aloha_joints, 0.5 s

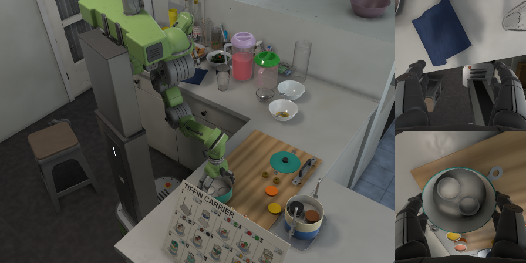R joints 97 -47 72 87 121 146 29, 48 -474 62, 0 0 -100, 100 -8 0, 126, tips 19 -73 146, 18 69 148, -18 68 147, -18 -72 146. L joints 10 -25 90 52 70 -160 150, 459 264 151, 0 0 -100, 0 -100 0, 126, tips 18 74 147, 18 -74 147, -18 -74 147, -18 74 147. Torso joints 700. Base. Camera -592 -1260 1253, 44 61 -66, 79 -61 -5
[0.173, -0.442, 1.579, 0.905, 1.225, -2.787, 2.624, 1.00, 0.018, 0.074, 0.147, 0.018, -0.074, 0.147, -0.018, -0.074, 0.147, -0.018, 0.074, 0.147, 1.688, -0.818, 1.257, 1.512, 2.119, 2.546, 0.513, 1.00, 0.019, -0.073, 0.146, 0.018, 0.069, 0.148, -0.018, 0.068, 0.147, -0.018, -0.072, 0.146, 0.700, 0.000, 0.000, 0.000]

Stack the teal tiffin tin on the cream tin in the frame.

[0.174, -0.442, 1.578, 0.906, 1.225, -2.787, 2.623, 1.00, 0.018, 0.074, 0.147, 0.018, -0.074, 0.147, -0.018, -0.074, 0.147, -0.018, 0.074, 0.147, 1.545, -0.498, 1.503, 1.048, 1.883, 2.820, 0.548, 0.87, 0.019, -0.052, 0.150, 0.018, 0.030, 0.152, -0.018, 0.029, 0.150, -0.018, -0.029, 0.151, 0.700, 0.000, 0.000, 0.000]
